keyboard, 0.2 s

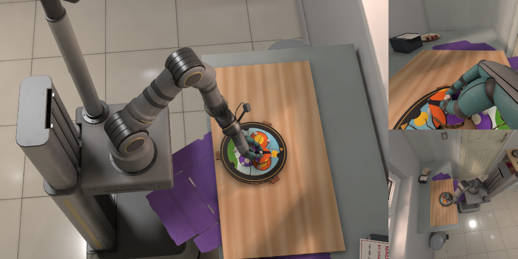R 164 1661 733, 76 65 -5, -7 0 -100, 2, tips 13 27 104, 13 48 106, 5 36 60. Base. Camera 2503, -3 90 44, 100 3 0

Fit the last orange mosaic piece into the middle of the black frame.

> a10 f13 w12 q1 x2
